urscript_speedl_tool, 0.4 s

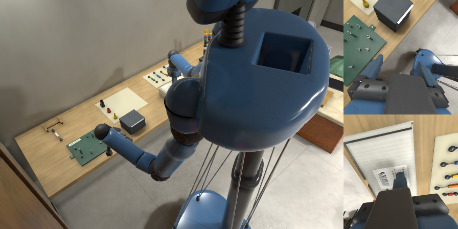R -28 1090 1430, -1 100 1, -65 -2 76, 0. L -312 1027 865, 17 85 50, 95 0 -32, 94. Base. Camera 2049, -3 70 71, 100 4 0

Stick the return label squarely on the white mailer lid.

speedl(in_tool([-0.001, 0.002, -0.056, 0.00, 0.00, 0.00]), a=5) # right
rq_move(146) # right
speedl(in_tool([0.000, 0.000, 0.000, 0.00, 0.00, 0.00]), a=5) # left
rq_move(0) # left
set_base([0.000, 0.000, 0.000])
